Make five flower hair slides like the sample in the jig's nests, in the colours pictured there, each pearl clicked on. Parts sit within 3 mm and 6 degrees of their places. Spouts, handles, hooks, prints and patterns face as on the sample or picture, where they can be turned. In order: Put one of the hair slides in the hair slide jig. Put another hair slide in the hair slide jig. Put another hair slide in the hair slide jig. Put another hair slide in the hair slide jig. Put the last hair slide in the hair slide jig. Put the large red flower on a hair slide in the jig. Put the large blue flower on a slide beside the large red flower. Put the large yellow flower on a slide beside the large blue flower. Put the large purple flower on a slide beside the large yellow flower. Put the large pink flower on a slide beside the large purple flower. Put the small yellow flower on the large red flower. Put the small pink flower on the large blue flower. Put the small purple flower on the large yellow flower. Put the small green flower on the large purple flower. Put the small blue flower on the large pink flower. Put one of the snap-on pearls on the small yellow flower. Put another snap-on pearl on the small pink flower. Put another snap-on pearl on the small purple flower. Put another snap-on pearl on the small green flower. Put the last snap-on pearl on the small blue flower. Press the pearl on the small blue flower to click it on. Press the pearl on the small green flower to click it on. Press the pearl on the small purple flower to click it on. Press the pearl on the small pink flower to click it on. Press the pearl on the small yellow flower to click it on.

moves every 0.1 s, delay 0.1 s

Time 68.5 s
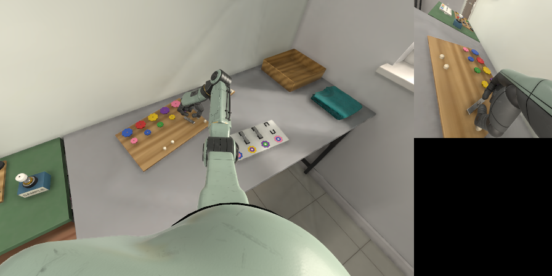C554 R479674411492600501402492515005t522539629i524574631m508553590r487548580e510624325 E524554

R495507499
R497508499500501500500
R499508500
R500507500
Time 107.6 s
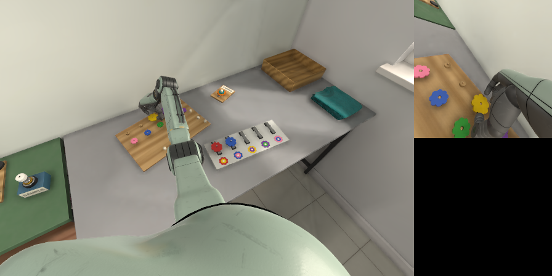C554 R430678414500600500413500550033t521520632i521592634m508553589r487548579e483625321 E524554

R500506500
R500504500
hold
hold
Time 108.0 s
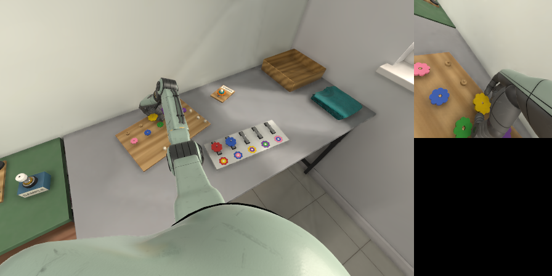C554 R430681414500600500413500550033t521520632i521592634m508553589r487548580e483625321 E524554

hold
Rt501504497i501497497
Rt501506497i501495497
hold
Ri500497499
Ri500495500
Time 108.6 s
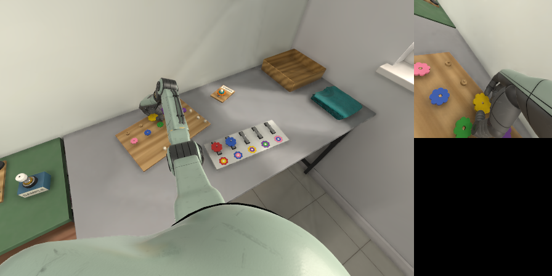C554 R430681414500600500413500550025t522525629i522587631m508553589r487548579e483625321 E524554

Rt500499501i500498500
Ri500498499
Rt500502500i501496498m500500497r500501497
Rt500504500i501494498m500500496r500500496
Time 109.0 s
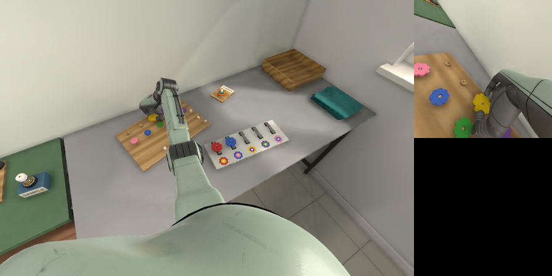C554 R430680415500600500413500550025t522525630i522586631m508553589r487548580e483625321 E524554

hold
R501497499t500506498i501492498m500500496r500500497
R501494500m500500496r500500497
R503490499m500500496r500500497
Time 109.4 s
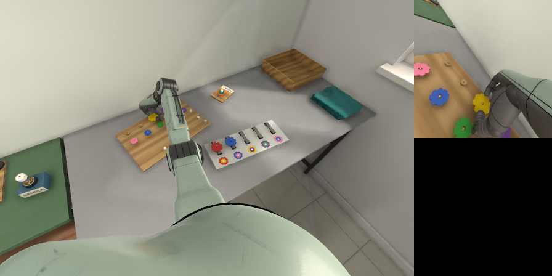C554 R430680414500600500413500550025t522525630i522586631m508553586r487548576e483625321 E524554

R508487499m500500496r500501497
R516487497m500500496r500501497
R525488496500501500500r500501497
R535490494499502500500m500501497r500501497
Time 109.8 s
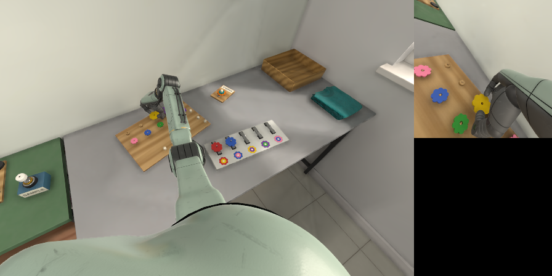C554 R434675414500600500413500550025t522525630i522586631m508553579r487550571e485627320 E524554

R544491493499503500500
R549493492500503500500
R550494491500502500500m500501499r500501499
R550495491499502500500
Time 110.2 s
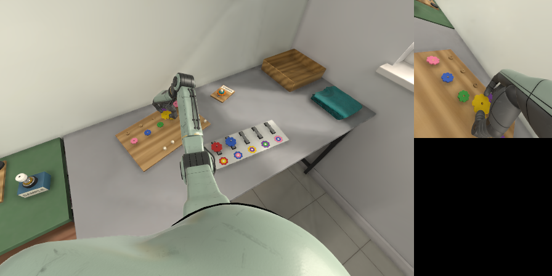C554 R449672411500600500415500553025t522525630i522586631m508554577r487550568e494634316 E524554

R550497492499503499500
R551498492499503499500
R551498492499503500500
R551498492499503500500
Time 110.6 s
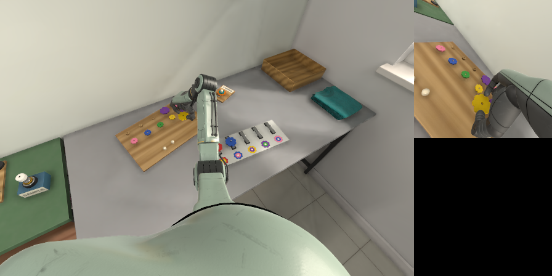C554 R474670407500600500418500557026t522525630i522585631m508555576r487551568e504639312 E524554

R550499492499503500500
R550500491500503500500
R550500492500503499500
R550499492499503499500
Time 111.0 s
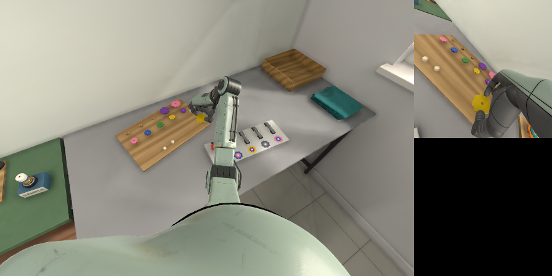C554 R496669403499600500421499561026t522525630i522585631m508555576r487551568e514641308 E524554

R550500492499503500500
R550501492500503500500
R550502492500503499500
R550502491
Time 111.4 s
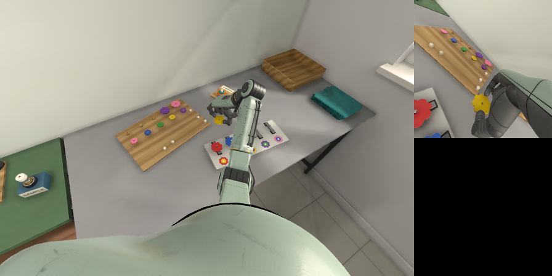C554 R516669400499600500423499564026t522525630i522585631m508555576r487551568e523642306 E524554

R550502491499502500500
R547502493500503500500
R540503494500503499500
R531503494500502499500
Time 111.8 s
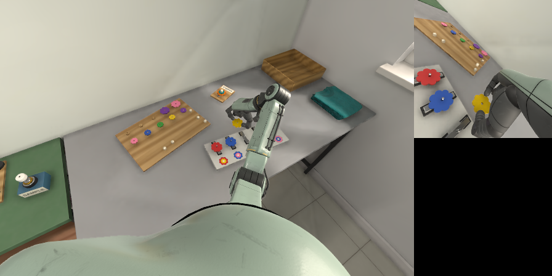C554 R540670396499600500426499567026t522525630i522585631m508555576r487551568e533640305 E524554

R523503496
R516502498500501500500
R510502499
R505502499500501499500
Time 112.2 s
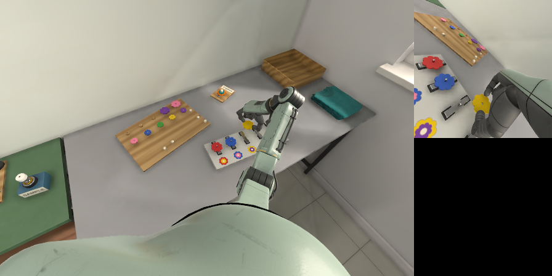C554 R551671394499600500428499569026t522525630i522585631m508555576r487551568e538638304 E524554

R502502499
hold
hold
hold
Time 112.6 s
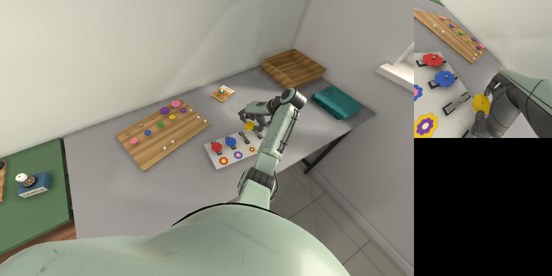C554 R553672393500600500428500570026t522525630i522585631m508555576r487551568e538639304 E524554

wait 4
R497500495499500501500
R494500489498500502500
R491501483497500503500
R489503480496499503500
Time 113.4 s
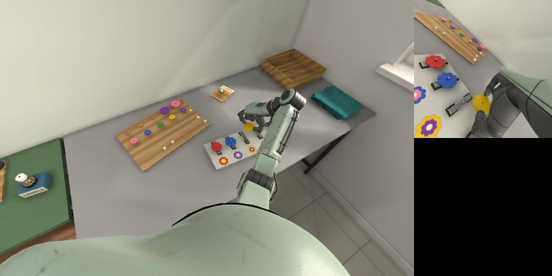C554 R552672392499600499428500569026t522525630i522585631m508555576r487551568e538640302 E524554

R490504482497499503500
R492503487498500503500
R495504491498500502500
R498504495
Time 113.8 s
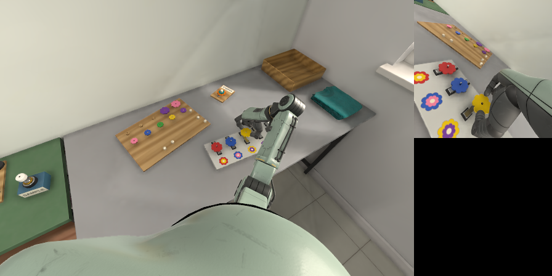C554 R547674384495600495428500569026t522525630i522585631m508555576r487551568e536644298 E524554

R499504498499500501500
R500503500
R500503500
R500504500
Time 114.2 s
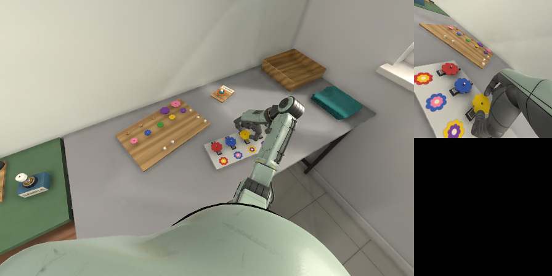C554 R546675382493600494428500569026t522525630i522585631m508555576r487551568e535644297 E524554

R500505500
R500504500
hold
hold
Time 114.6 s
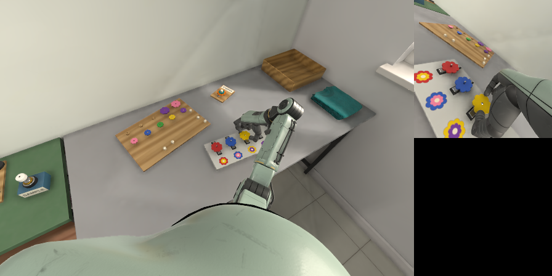C554 R546677382493600493428500569026t522525630i522585631m508555576r487551568e535645297 E524554

hold
R500502500
R500505500
R500505500
R500504500t500504498i501494498
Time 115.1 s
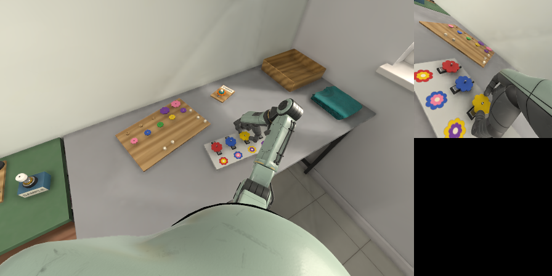C554 R546678382493600493428500569026t522525630i522585631m508555576r487551568e535645297 E524554

Rt500502499i500498499
Rt500499500i500501500
hold
Rt500498500i500501500
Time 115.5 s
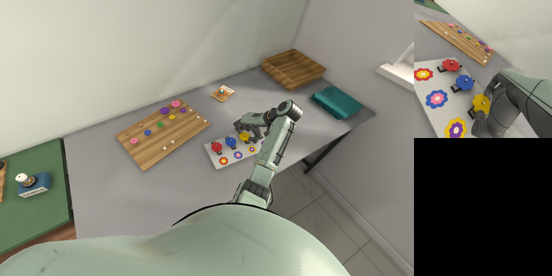C554 R546679382493600493428500569026t522525630i522586631m508555576r487551568e535645296 E524554

Rt500497500i500504500m500499504r500499504
Rt500499500i500503500m500500507r500499506
Rt500500499m500500507r500499506
Rm500500507r500499506
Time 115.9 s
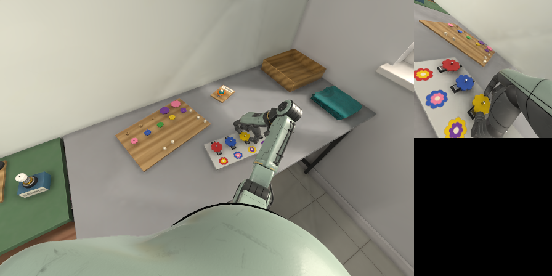C554 R546679382493600494428500569030t522522630i522589631m508554580r487550571e535645296 E524554

R500497500m500499506r500499506
R500494500m500499505r500499505
R500491500m500499503
R499488500t499498503i499502502
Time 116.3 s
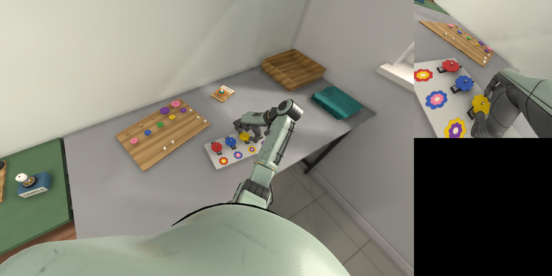C554 R546678382493600494428500569029t522523629i522589631m508553588r487549579e535645297 E524554

R496486502
R490486505i499502502
R479488509500503499500
R469489513500506499500
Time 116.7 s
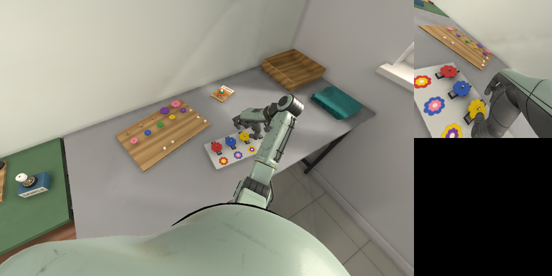C554 R545673383493600494428499569031t521521631i521591633m508553589r487549580e535644298 E524554

R458492516501507499500
R451494520501509499500
R449497521501510499500
R449498521501509499500
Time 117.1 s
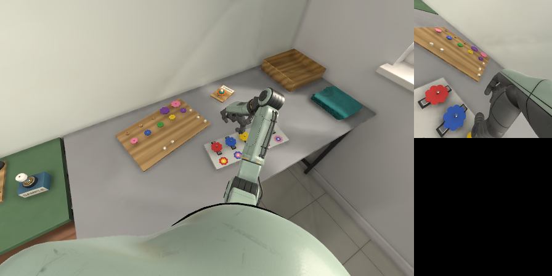C554 R527669390495600495436501577032t521521632i521592633m508553589r487549580e526646300 E524554

R449500521501509500500
R449501522502510500500
R449502521502510499500
R449503521501509499500
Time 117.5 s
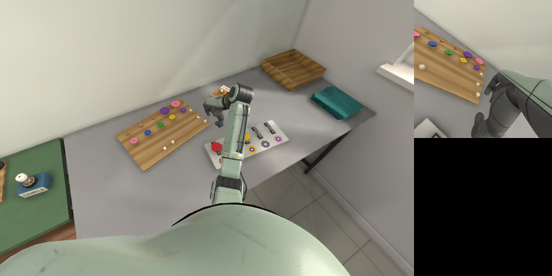C554 R505668400495600496448500585032t521521632i521592633m508553589r487549580e515646302 E524554

R449503521501509499500
R449504521501510499500
R449504522502510499500
R449505522502510498500
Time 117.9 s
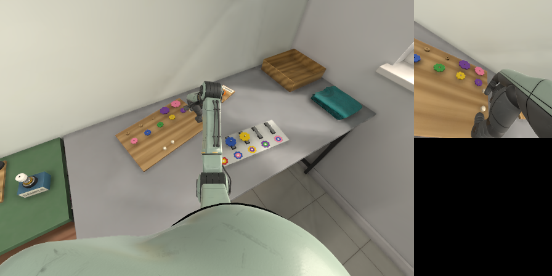C554 R482670409496600497461501592032t521521632i521592633m508553589r487549580e503644305 E524554

R449506521501509498500
R450506521501509499500
R456506519502508499500
R464506515501507499500
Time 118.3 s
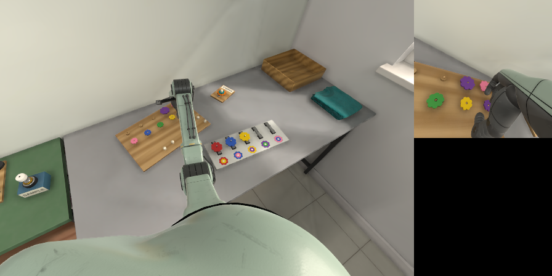C554 R460672419499600498474501597032t521521632i521592633m508553589r487549580e490638311 E524554

R473505511501506499500
R481504509501504500500
R488504506501502500500
R493503503501501500500
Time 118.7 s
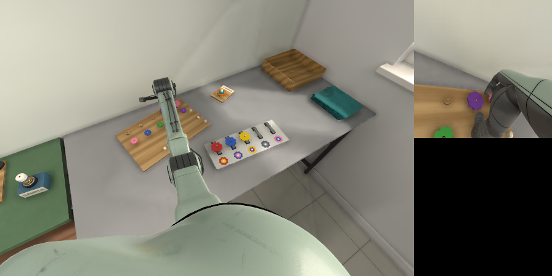C554 R447675425500600499483501599032t521521632i521592633m508553589r487549580e482632315 E524554

R497502501500501500500
hold
R500501500
hold
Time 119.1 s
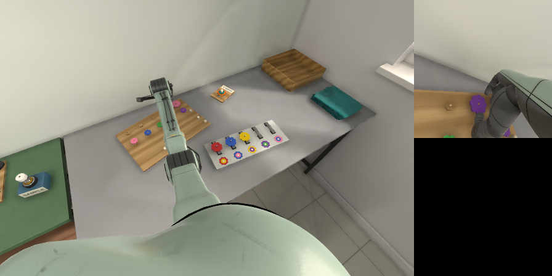C554 R445675426500600499484501599032t521521632i521592633m508553589r487549580e481631316 E524554

hold
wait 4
R500502502
R499504503
R499505502501500500500
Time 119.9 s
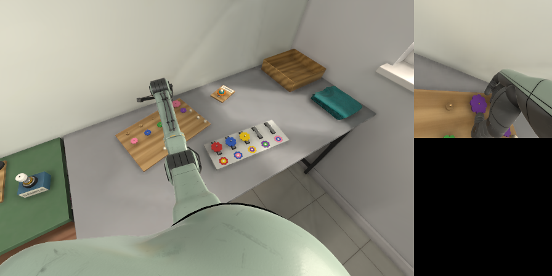C554 R445676426500600500484500599032t521521632i521592633m508553589r487549580e481631316 E524554

R499506501
R500507500
R500507500
R500506500
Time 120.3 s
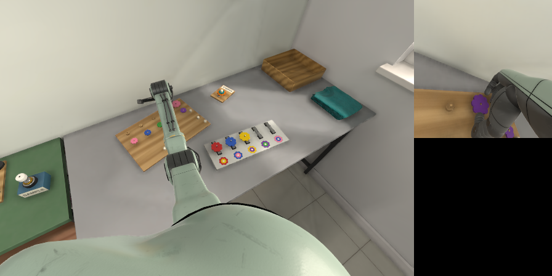C554 R444679427500600500484500599032t521521632i521592633m508553589r487549580e481631316 E524554

R500504500
hold
hold
hold
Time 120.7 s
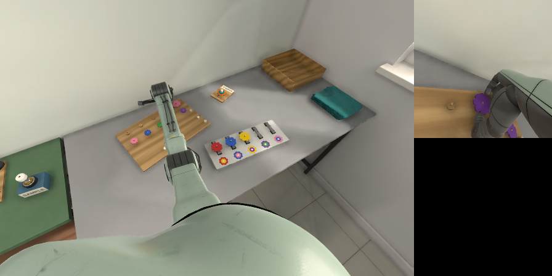C554 R444681426500600500484500599032t521521632i521592633m508553589r487549580e481631316 E524554

Rt501504497i501496497
Rt501505497i501495497
hold
Ri500497499
Rt500501500i500495500
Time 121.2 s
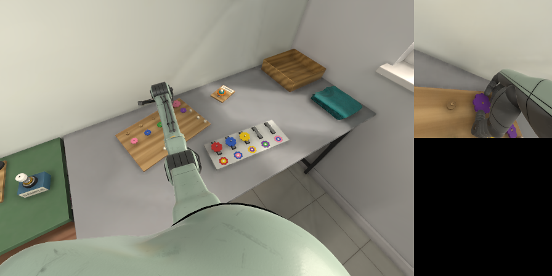C554 R444681427500600500484500599025t522525629i522587630m508553589r487549580e481631316 E524554

hold
Rt500502499i500499499
Rt501505498i501497498m500500497r500500497
Rt501507498i501495498m500500496r500500496
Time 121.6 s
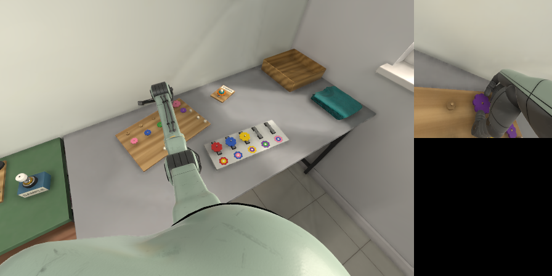C554 R444681427500600500484500599025t522525629i522586631m508553589r487549580e481631316 E524554

Ri501494498
R500497500i501493498m500500496r500500497
R500493500m500500496r500500497
R503490499m500500496r500500497
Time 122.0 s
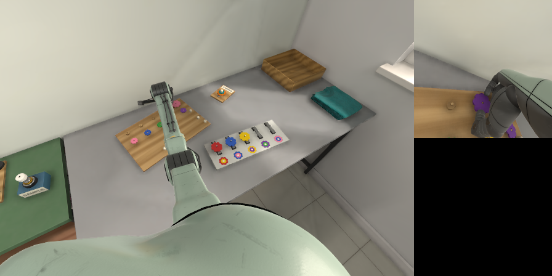C554 R444680426500600500484500599025t523526629i522587630m508553584r487549575e481631316 E524554

R508488498t500506498m500500496r500500497
R516487497500498500500m500500496r500501497
R526488495500496500500
R537490493499495500500m500501497r500501497
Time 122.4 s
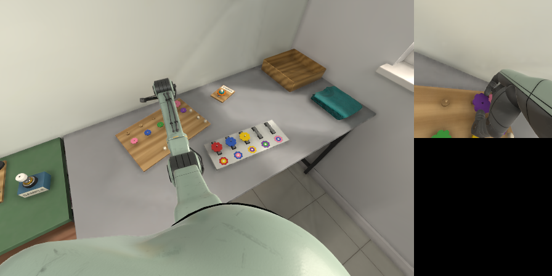C554 R450675425500600501482499598025t523526629i522587630m508553579r487550571e483632315 E524554

R546491491499493500500
R550492490500492500500
R552495490499492500500m500501499r499501498
R552496490499493500500
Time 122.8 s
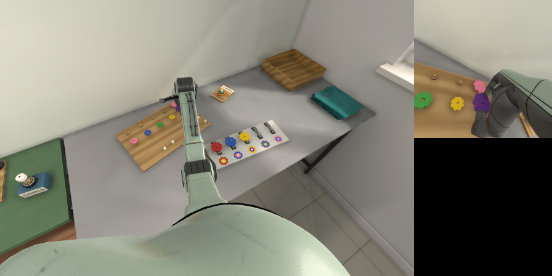C554 R469671421500600501472499596025t523526629i522587630m508554576r487550568e493638312 E524554

R552496490499493500500
R552497490499492500500
R552498490500492500500
R551499490500492500500
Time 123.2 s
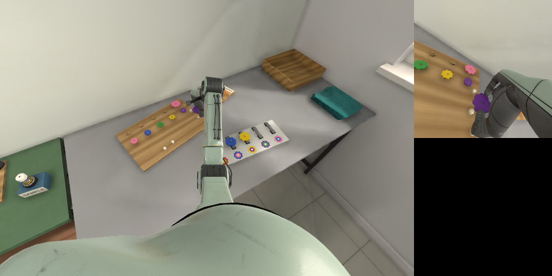C554 R492669417500600500461500592026t523526629i522587630m508555576r486551567e505641310 E524554

R551499490499493500500
R551499490499493500500
R552499490499492500500
R552500490500492500500
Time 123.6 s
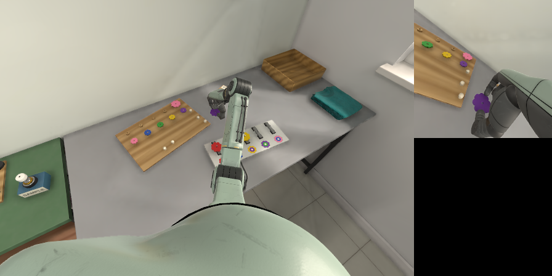C554 R515669412500600500451500587026t523526629i522587630m508555576r486551567e517641309 E524554

R551501490500493500500
R551501490499493499500
R551500490499492499500
R552501490500492500500
